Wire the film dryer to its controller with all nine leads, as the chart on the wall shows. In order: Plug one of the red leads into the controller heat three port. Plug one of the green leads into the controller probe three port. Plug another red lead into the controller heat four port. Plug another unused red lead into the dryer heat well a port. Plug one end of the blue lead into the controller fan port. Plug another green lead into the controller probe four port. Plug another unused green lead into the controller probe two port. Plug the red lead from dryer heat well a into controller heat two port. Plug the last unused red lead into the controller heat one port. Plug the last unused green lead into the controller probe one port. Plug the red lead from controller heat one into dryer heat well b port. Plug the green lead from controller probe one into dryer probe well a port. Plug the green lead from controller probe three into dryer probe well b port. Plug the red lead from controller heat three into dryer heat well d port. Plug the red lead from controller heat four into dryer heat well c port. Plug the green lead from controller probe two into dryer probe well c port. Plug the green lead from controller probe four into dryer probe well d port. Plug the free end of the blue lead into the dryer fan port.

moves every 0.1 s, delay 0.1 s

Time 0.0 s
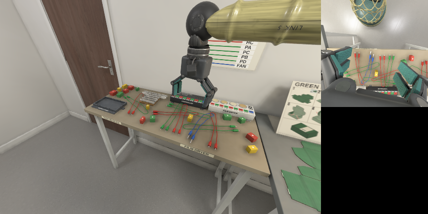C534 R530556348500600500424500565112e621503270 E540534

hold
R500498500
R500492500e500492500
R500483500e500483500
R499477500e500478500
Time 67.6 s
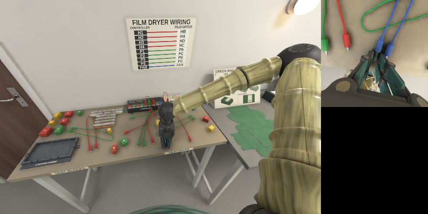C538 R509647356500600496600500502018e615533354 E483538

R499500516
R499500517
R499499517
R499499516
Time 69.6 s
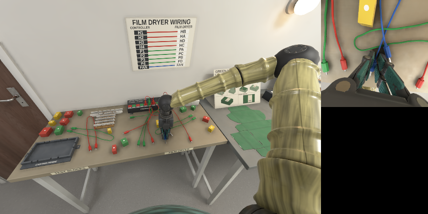C538 R509647371500600497600500502013e614534355 E483538

hold
hold
R500499500
R500499502
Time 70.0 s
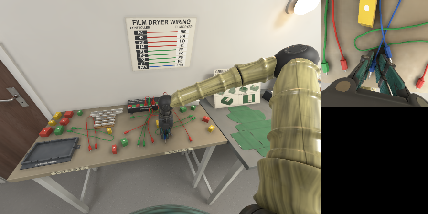C538 R509647371500600497600500502018e614534355 E483538

R500500504
R499500504
R499500502
R500500501
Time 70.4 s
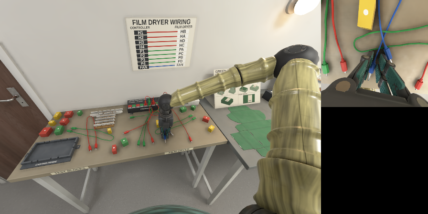C538 R509647372500600497600500502018e614534355 E483538

R500500500500500500482
hold
hold
hold
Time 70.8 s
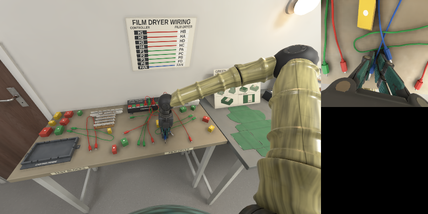C538 R509647372500600496600500502013e614535355 E483538

hold
hold
hold
hold
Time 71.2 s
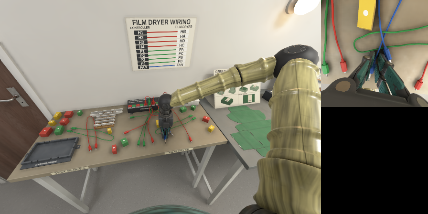C538 R509647372500600496600500502013e614535355 E483538

hold
R500491500
R500480500501500500500
R500470501505500500500e507488490
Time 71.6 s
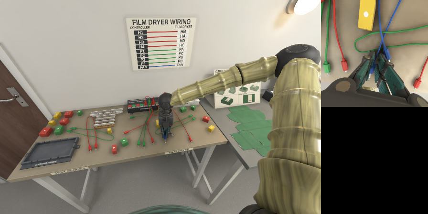C538 R509643373500600497600500502013e615533353 E483538

R500464502510500500500e510483486
R500464504514501500500e507479485
R500468505517501500500e505479486
R500471507518501500500
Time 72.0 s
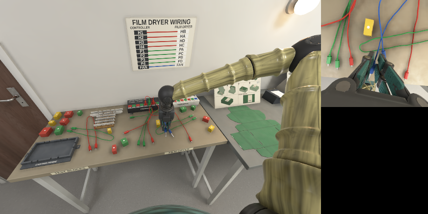C538 R509630374499599513600500501013e618527349 E483538

R501473508518501500500
R501474509519502500500
R501475510519502499500
R503477514519501499500
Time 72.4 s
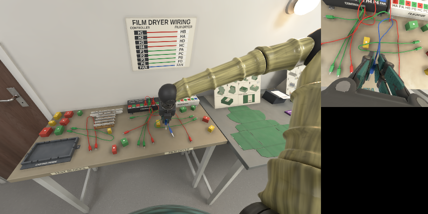C538 R509619378500592540600501499013e619519343 E483538

R503481519519501499500
R504490523519501500500
R502497527519501500500
R500500528519502499500
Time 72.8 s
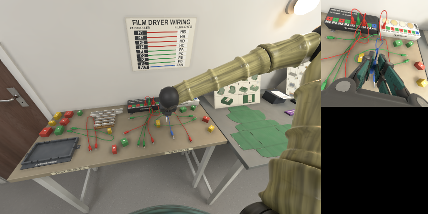C538 R511612387501577564600500498013e619515341 E483538

R498501528519502499500
R497502528519501499500
R496502528519501499500
R495502527519501499500
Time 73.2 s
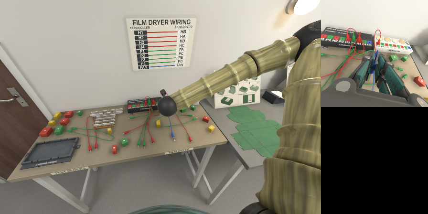C538 R510612401504553584600500495013e610518349 E483538

R495503527519501499500
R495503527519502499500
R495503527519501499500
R494504528519501498500
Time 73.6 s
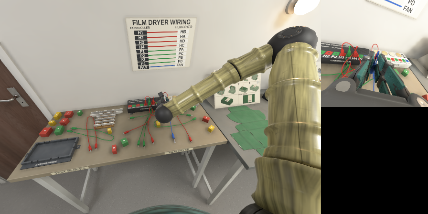C538 R508613411506531595600500494013e603522355 E483538

R494504531519501498500
R492507539516500499500
R491511545512500499500
R492514542507500499500
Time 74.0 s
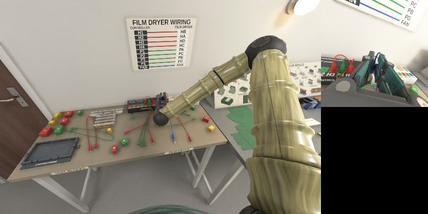C538 R505615426507507600600500493013e592529363 E483538

R493515535
R495514526e488510507
R497512517
R498509510
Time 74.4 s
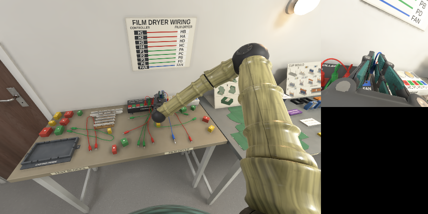C538 R503621441507502600600500493013e584536368 E483538

R499506505
R500503502
R500501501
hold
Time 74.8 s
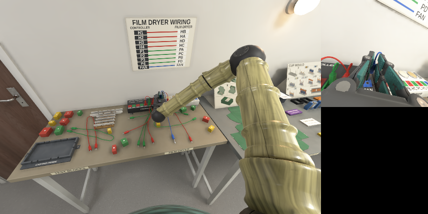C538 R502623442507503600600500493013e583537368 E483538

hold
hold
hold
hold
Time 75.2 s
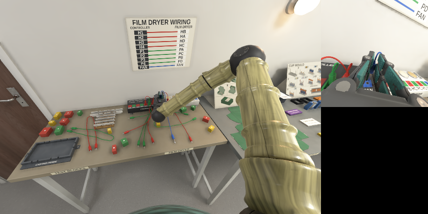C538 R502623442507503600600500493013e583537368 E483538

hold
hold
hold
R499503499
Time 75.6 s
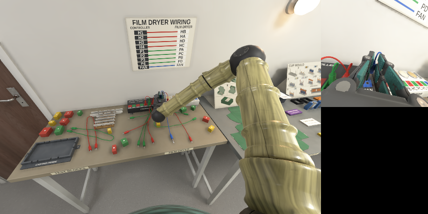C538 R502623442507503600600500493013e583537368 E483538

R500506498
R500507499
R500506500
R499507500
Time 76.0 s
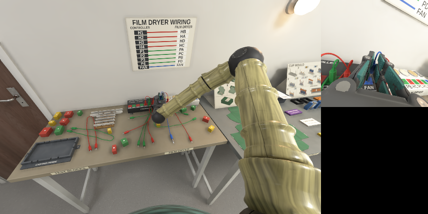C538 R502626442507503600600500493013e582539369 E483538

R500508500
R500512499
R500513499
R500516499
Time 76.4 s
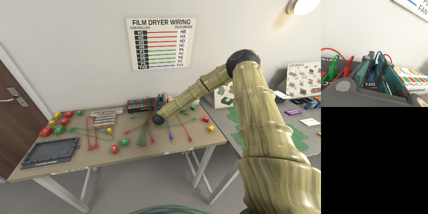C538 R502629442507501600600500493013e582541370 E483538

R500517500
R500518500
R500516501
hold
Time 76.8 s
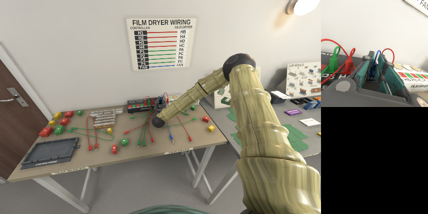C538 R502633442507501600600500493013e580545372 E483538

hold
R500504501
R500500501e501493498
R500499500
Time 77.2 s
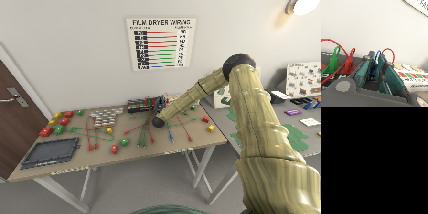C538 R502633442507501600600500493013e580545372 E483538

hold
hold
R499499500499500500510
R499499500499500500505
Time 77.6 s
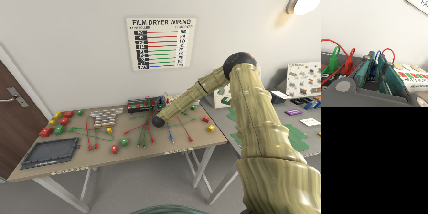C538 R503633442507502600600500493013e580544371 E483538

hold
hold
hold
hold
R500497496
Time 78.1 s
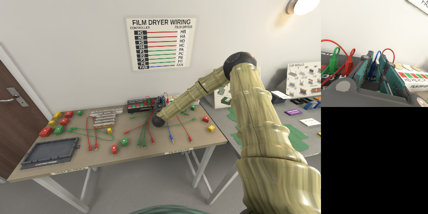C538 R502633442507503600600500493018e580544371 E483538

R499492489
R499485484496500500500
R499479482489501501500
R499478482482501501500
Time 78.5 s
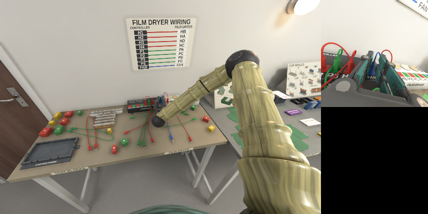C538 R502628437507508599600500493018e585538368 E483538

R499484482475500502500
R499490483471500502500
R498491482470499502500e523470478
R498491482470498502500e521473479
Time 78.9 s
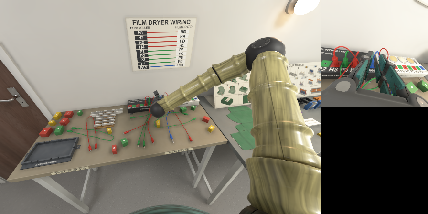C538 R502622430507543590600500493018e595526360 E483538

R500491482470497501500e522479480
R502492483470494501511
R506493484470491500500
R510493487472488499500
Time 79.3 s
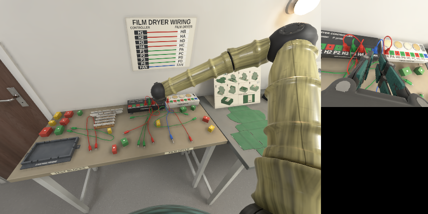C538 R502619422501578563600499500026e605518352 E483538

R512494491473487498500e522506492
R515497495473486497500
R517499497473486496500
R518500499475484494500
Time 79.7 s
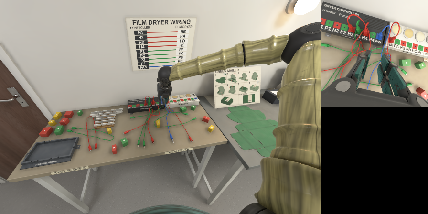C538 R507617418495595532599499517029e611520350 E483538

R521500501477482492500
R525502503483478493500
R531505505492474496500
R535509506497471498500
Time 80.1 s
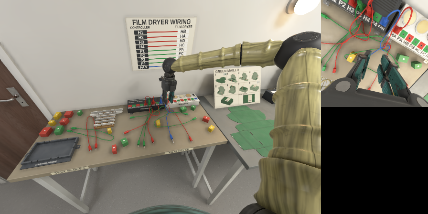C538 R516616418500600500590500543029e612526352 E483538

R534512506500471499500
R529517506501471499500
R525522505500470499500
R522526505500473499500
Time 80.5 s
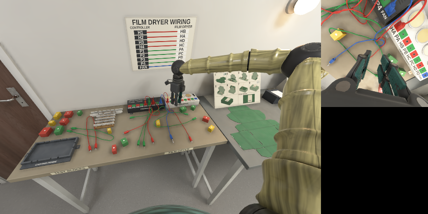C538 R530622420502600498563500578029e621533350 E483538

R520528504501479499500
R516527503500486500500
R512521502500494500500
R508514501
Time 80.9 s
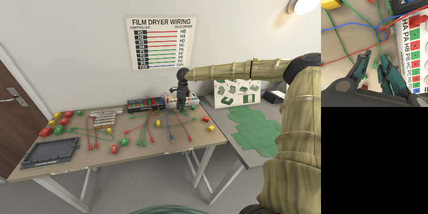C538 R540635422503600498534501594029e626541349 E483538

R505508500
R502504500
hold
R500500500
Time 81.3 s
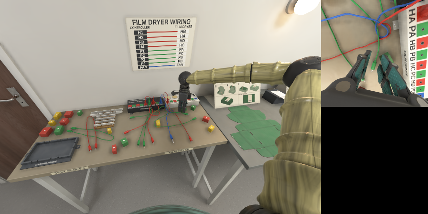C538 R542638423503600499534500594029e627542349 E483538

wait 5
R499499499
hold
hold
R499499500
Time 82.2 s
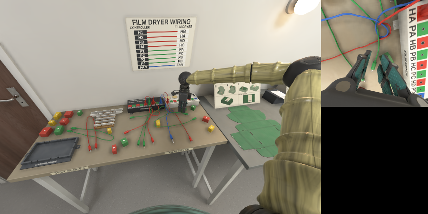C538 R542638423503600499534500594029e627542349 E483538

hold
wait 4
R507500498500499500489
R515500496
R522501495
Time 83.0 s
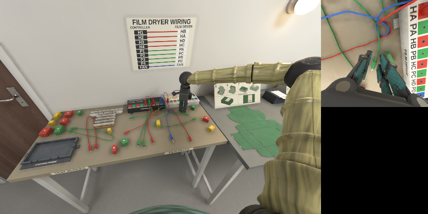C538 R545638422503600499533500594018e629543347 E483538

R525501495
R521502495
R514502497e511507493
R506506499
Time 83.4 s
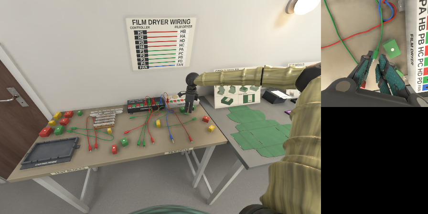C538 R554639420503600499533500594018e636545343 E483538

R501512499
R499515499
R499515500
R500512500
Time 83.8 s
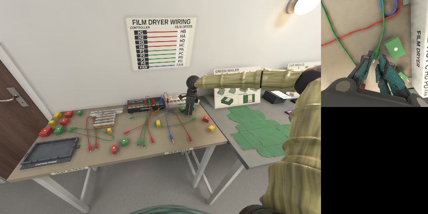C538 R554645420503600498533500594018e636547344 E483538

R500508500
hold
R499501499
R499500499500500500482
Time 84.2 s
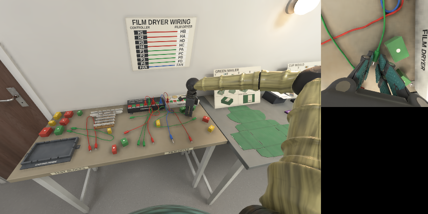C538 R554647420503600499533500594018e635548344 E483538

hold
hold
hold
hold
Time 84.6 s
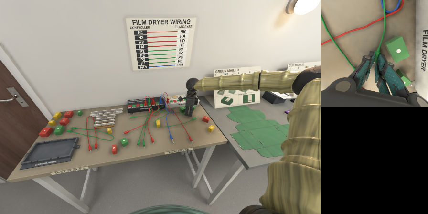C538 R554648420503600498533500594013e635548344 E483538

hold
R497496493
R495494487
R495496485
R495499487
